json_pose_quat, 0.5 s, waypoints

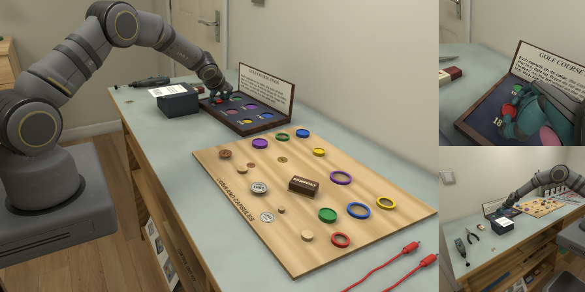R 605 318 23, -5 42 -91, 99 12 0, 13, tips 14 21 91, 14 56 91, 5 38 54. Base. Camera 145 -636 456, 38 78 -50, 90 -44 0
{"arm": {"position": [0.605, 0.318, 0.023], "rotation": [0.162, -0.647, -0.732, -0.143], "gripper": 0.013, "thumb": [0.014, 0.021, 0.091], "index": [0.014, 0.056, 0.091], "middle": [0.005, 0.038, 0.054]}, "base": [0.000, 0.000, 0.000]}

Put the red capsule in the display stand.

{"arm": {"rotation": [0.163, -0.647, -0.731, -0.143], "gripper": 0.017, "thumb": [0.014, 0.019, 0.091], "index": [0.014, 0.059, 0.092], "middle": [0.005, 0.037, 0.057]}}
